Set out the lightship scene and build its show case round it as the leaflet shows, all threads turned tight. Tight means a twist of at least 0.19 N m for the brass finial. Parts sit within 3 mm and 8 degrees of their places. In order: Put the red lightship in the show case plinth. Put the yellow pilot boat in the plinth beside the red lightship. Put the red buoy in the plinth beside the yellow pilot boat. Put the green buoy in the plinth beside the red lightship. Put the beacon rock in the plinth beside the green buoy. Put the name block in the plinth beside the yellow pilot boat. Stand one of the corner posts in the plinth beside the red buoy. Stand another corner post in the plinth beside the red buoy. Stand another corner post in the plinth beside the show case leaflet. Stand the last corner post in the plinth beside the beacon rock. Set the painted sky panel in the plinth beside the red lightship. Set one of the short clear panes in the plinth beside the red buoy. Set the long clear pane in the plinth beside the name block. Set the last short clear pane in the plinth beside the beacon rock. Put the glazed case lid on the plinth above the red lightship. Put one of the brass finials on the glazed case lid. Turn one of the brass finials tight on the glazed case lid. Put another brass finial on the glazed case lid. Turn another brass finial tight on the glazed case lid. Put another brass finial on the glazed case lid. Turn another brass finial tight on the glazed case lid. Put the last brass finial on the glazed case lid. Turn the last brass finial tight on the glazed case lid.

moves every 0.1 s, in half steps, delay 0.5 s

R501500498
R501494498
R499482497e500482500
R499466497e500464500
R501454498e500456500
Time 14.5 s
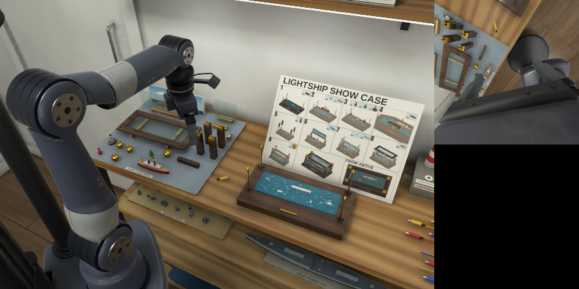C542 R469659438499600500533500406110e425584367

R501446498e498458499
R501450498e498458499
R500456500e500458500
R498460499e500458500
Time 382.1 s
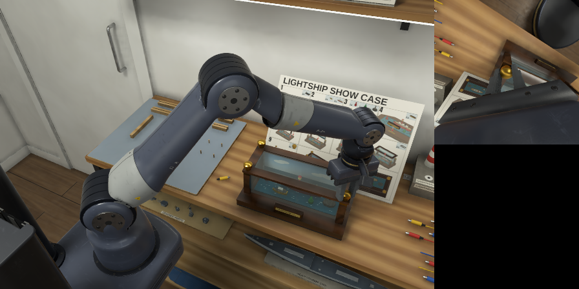C542 R571691401499600501404500472024e498592385

R497456498
R494436494
R487436479500500500509
R476452457
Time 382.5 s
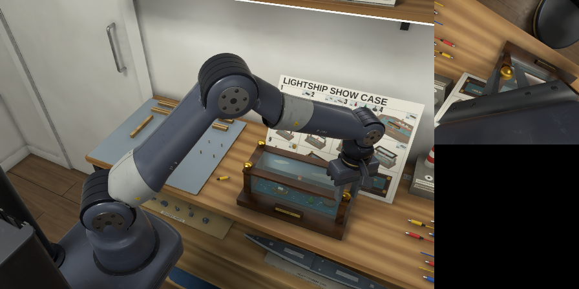C542 R571691400499600500404499473034e498592385

R462470433500500500521
R454482414
R450490410500500500514
R451492412
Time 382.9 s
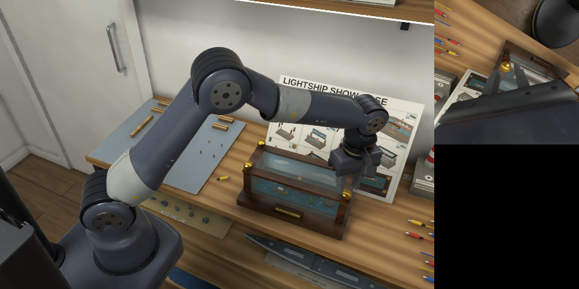C542 R571682400499600500404500473034e495589385

R460494429499500502506
R472494452
R485496473
R494498490
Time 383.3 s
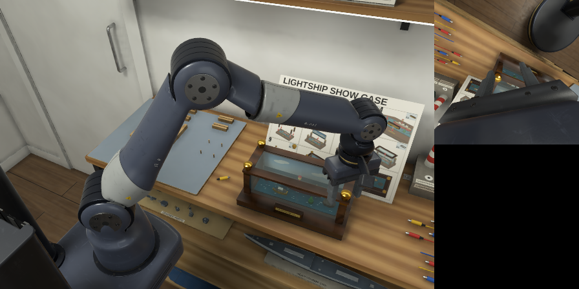C542 R564675386500600501404500473056e487581378

hold
hold
hold
hold
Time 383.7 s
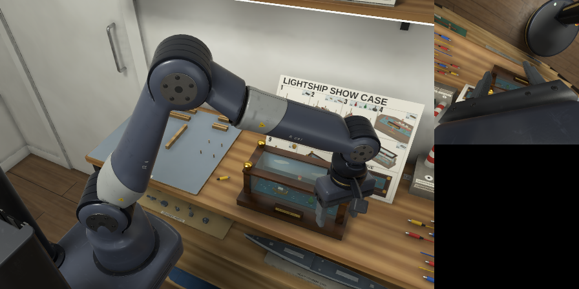C542 R556674371500600501404500472071e481576371

hold
hold
hold
hold
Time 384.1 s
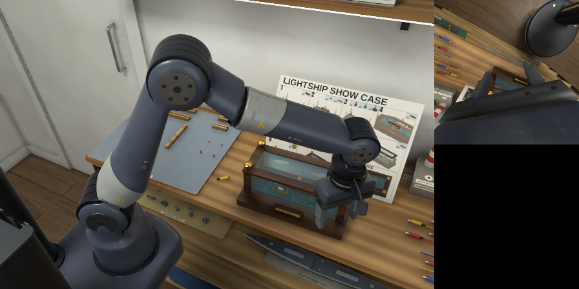C542 R555673369499600501404499473071e480576371

hold
hold
hold
hold
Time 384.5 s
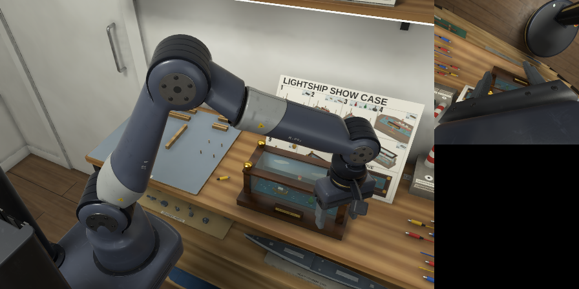C542 R555673369499600500404499473071e480576371

done
